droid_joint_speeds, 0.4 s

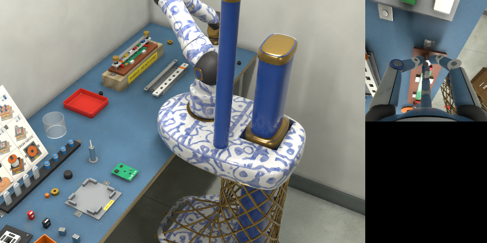R joints 25 61 -55 111 68 49 80, 228 -401 39, -2 -1 -100, -95 31 1, 12, tips 0 -13 146, 13 8 146, -12 6 147. Torso joints 579. Base. Camera -530 1265 1275, 37 -67 -64, -87 -48 0

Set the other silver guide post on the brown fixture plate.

[-0.05, 0.10, -0.11, -0.04, 0.06, 0.13, 1.09, 1.00, 0.000, -0.017, 0.009, 0.027, 0.013, 0.015, -0.024, 0.013, 0.013, 0.000, 0.000, 0.000, 0.000]
